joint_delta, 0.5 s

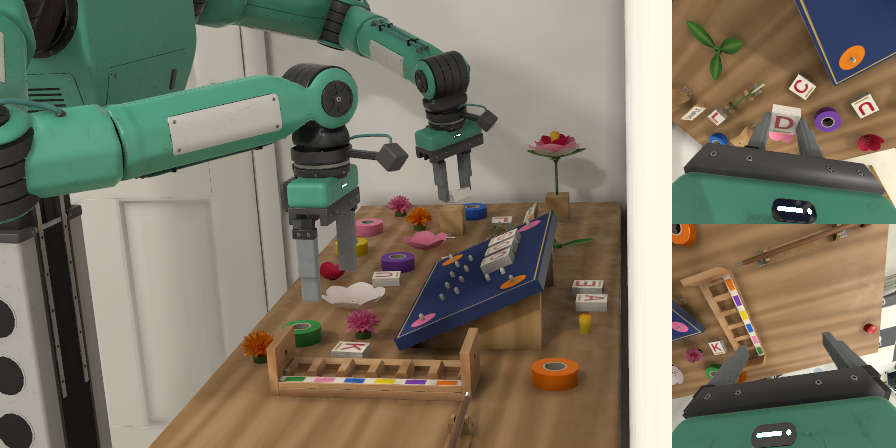R joints 57 56 -66 113 -108 94 -127, 516 -287 197, -1 -1 -100, 0 -100 1, 110. L joints 55 66 -75 112 63 -87 8, 488 403 133, 0 19 -98, -62 -77 -15, 37. Torso joints 756. Base. Camera 972 -1443 578, -35 90 -25, 94 34 -8

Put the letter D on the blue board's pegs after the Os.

R500501500501500500500500 L512312548445502428800490 B500500500
